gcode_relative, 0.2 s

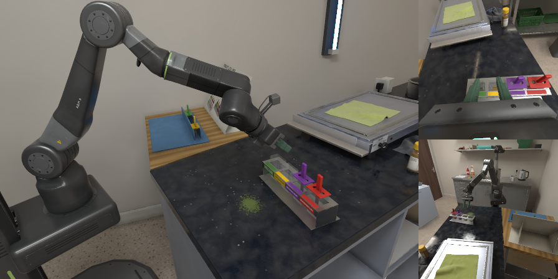R 611 -445 972, 70 -19 -69, -31 -95 -5, 36. Base. Camera 4 -862 1366, 55 70 -45, 76 -64 -8

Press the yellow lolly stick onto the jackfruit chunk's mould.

G91 G1 X4.2 Y46.1 Z-0.7 A1.5 B-3.7 C-0.3 S36.2
